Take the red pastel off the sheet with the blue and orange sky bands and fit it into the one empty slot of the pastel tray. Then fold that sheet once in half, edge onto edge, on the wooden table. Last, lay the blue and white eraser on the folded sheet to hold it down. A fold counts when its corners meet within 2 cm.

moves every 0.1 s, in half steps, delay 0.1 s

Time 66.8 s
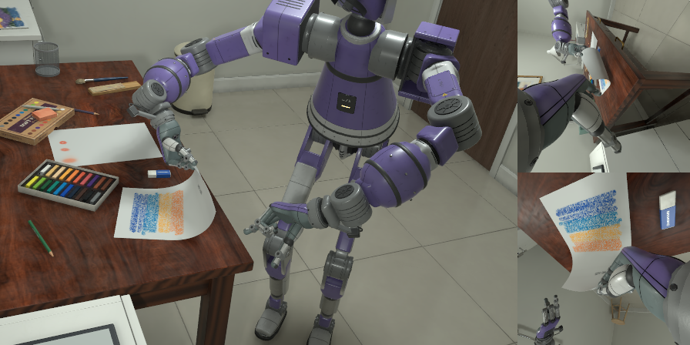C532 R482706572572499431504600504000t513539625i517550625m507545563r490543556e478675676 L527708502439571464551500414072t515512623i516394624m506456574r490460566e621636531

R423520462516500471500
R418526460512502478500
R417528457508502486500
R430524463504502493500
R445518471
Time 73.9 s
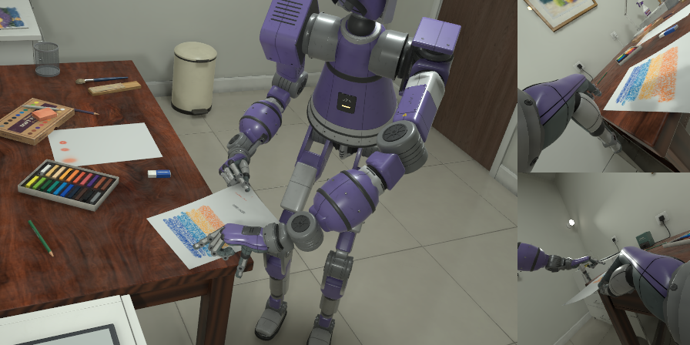C532 R521728586543529415427455448000t508541624i517548625m507545563r490543556e550693694 L506730513455589499588544481072t515512623i516394624m506456574r490460566e600658539

R509520502479504529500t508509498m500500502e509522470
R509520502479502532500r500500501e497522470
R507520501480502531500i501494498e489522474
R507518501480502528500m500500501r500499501e485520475
R504512501487502518500r500499501e488512484
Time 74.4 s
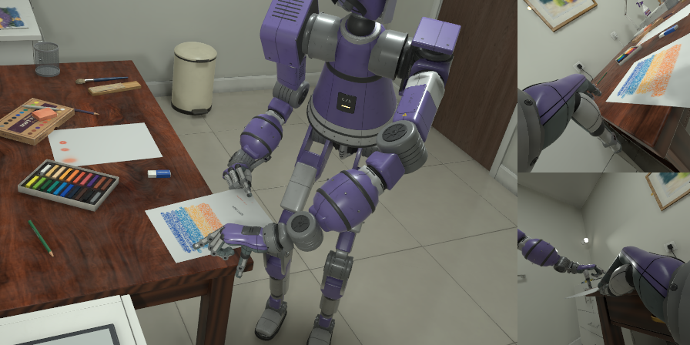C532 R522733586533523408442428461000t508541624i517547624m506545565r490543557e552699687 L506730513455589499588544481072t515512623i516394624m506456574r490460566e600658539

Rt508509498
Rr500500501
hold
hold
L495512506499504499500
L491526513499506499500
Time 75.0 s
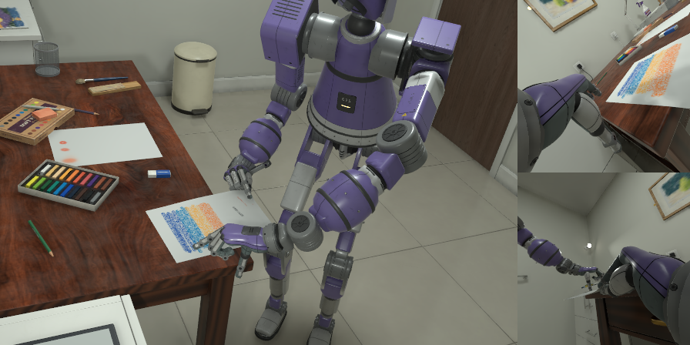C532 R523734587531520407447422466000t508541624i517547624m506545565r490542558e550700685 L506730513455589499588544481072t515512623i516394624m506456574r490460566e600658539

L487534518497506497500
Rm500500501 L489532515497506497500
L493524507
L497520503
L500516500
